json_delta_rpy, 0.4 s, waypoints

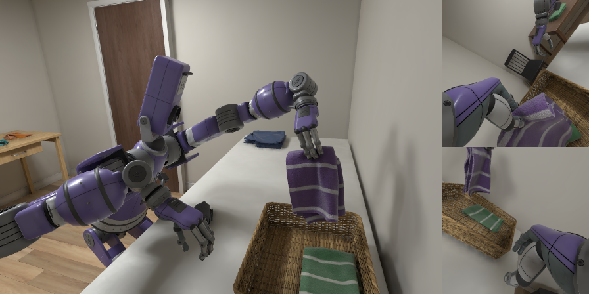R 458 -298 967, 17 0 -99, 99 0 17, 47, tips 15 16 124, 21 77 125, 4 78 125, -12 78 121. L 679 0 1132, 34 -9 -94, 3 100 -8, 8, tips 16 -28 126, 21 -52 126, 5 -51 127, -12 -49 120. Base. Camera 764 -762 1393, -42 86 -30, 90 43 -5

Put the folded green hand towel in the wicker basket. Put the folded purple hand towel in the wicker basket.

{"right": {"position": {"x": 0.5, "y": 0.8, "z": -0.1}, "rotation": {"roll": -0.1, "pitch": 0.1, "yaw": 0.0}, "thumb": {"thumb_x": 0.2, "thumb_y": -0.8, "thumb_z": -0.2}, "index": {"index_x": -0.1, "index_y": 0.9, "index_z": 0.8}, "middle": {"middle_x": 0.3, "middle_y": 0.3, "middle_z": 0.1}, "ring": {"ring_x": 0.0, "ring_y": 0.1, "ring_z": 0.0}}, "left": {"position": {"x": 0.5, "y": 1.1, "z": 0.2}, "grip": 0.00, "thumb": {"thumb_x": 4.3, "thumb_y": -49.2, "thumb_z": -24.3}, "index": {"index_x": -3.4, "index_y": 27.1, "index_z": -14.0}, "middle": {"middle_x": 0.1, "middle_y": 16.0, "middle_z": -9.1}, "ring": {"ring_x": 0.5, "ring_y": 2.8, "ring_z": -1.2}}, "base": {"forward": -4.0, "left": -38.4, "turn_left": -4.4}}
